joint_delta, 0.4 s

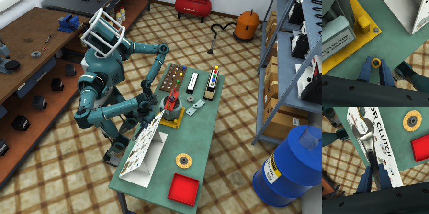R joints 127 64 -111 100 -72 100 -43, 430 -346 1101, 0 0 -100, 98 -20 0, 17. L joints 83 28 -121 123 -145 50 67, 351 11 800, 30 -38 -87, -78 -62 0, 19. Torso joints 385. Base. Camera 699 -1061 2150, -16 63 -76, 96 29 4

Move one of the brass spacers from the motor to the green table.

R500500500500500501500483 L484497495487482495504481 B500500500
